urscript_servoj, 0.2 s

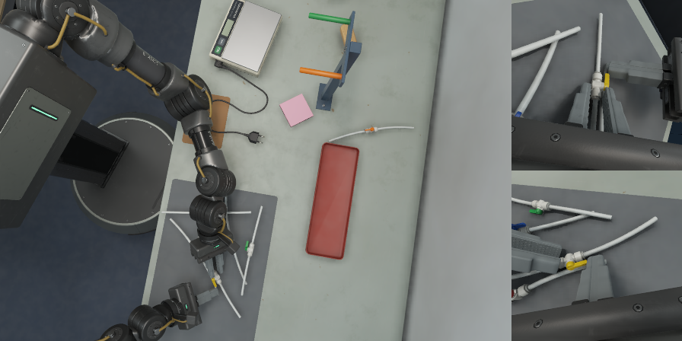R joints 46 43 -74 97 -24 -22 -114, 579 -159 18, 53 52 -67, 70 -71 -1, 0. L joints 32 6 -49 82 -36 -33 -112, 556 -101 23, 41 -69 -60, -56 -70 43, 17. Torso joints 797. Base. Camera 576 93 1175, -4 10 -99, 89 46 1
servoj([0.7979, 0.7456, -1.2923, 1.6999, -0.4113, -0.3864, -1.9972]) # right
rq_move(255) # right
servoj([0.5538, 0.1120, -0.8479, 1.4326, -0.6207, -0.5840, -1.9565]) # left
rq_move(214) # left
set_torso([0.797])
set_base([0.000, 0.000, 0.0000])

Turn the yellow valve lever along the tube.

servoj([0.7995, 0.7880, -1.2849, 1.7593, -0.4255, -0.3983, -1.9754]) # right
rq_move(254) # right
servoj([0.5496, 0.1253, -0.8225, 1.4950, -0.6676, -0.6216, -1.9182]) # left
set_base([0.000, 0.000, -0.0001])
